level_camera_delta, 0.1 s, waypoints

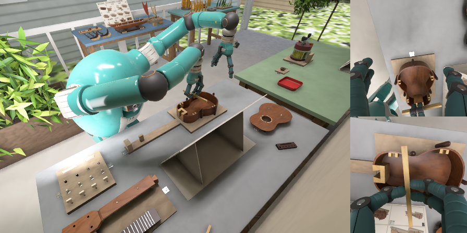R 79 523 717, 1 100 2, 69 -2 72, 4, tips 0 -12 129, 12 9 130, -12 9 130. L 242 447 850, -1 100 0, 43 0 -90, 126, tips 0 75 145, 12 -74 147, -12 -74 147. Base. Camera 646, -2 68 73, 100 3 0

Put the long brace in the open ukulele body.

R541538540501507499496t500501499i500499499m500498499 L500500500500500500500 B500500500
